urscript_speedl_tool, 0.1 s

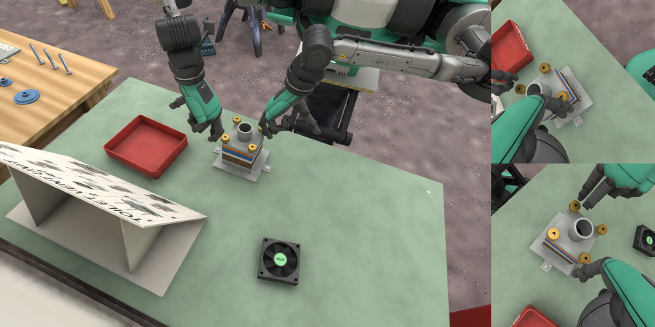R -94 460 466, -44 88 18, 81 47 -35, 96, tips 15 -12 123, 23 103 125, 6 105 125, -10 40 66, -21 39 59. L 143 459 444, 43 88 -19, 81 -47 -34, 96, tips 15 12 123, 24 -106 124, 6 -106 125, -10 -40 66, -21 -39 60. Camera 1421, 5 80 60, 100 -7 0

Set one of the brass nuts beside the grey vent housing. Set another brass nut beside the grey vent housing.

speedl(in_tool([-0.003, -0.027, -0.049, 0.00, 0.00, 0.00]), a=5) # right
rq_move(12) # right
set_thumb([0.002, 0.058, 0.009]) # right
set_index([0.000, -0.057, -0.001]) # right
set_middle([-0.009, -0.066, -0.002]) # right
set_ring([0.000, 0.000, 0.000]) # right
set_little([0.000, 0.000, 0.000]) # right
speedl(in_tool([-0.003, 0.021, -0.041, 0.00, 0.00, 0.00]), a=5) # left
rq_move(8) # left
set_thumb([0.001, -0.058, 0.009]) # left
set_index([0.000, 0.080, 0.000]) # left
set_middle([0.000, 0.060, 0.000]) # left
set_ring([0.000, 0.000, 0.000]) # left
set_little([0.000, 0.000, 0.000]) # left
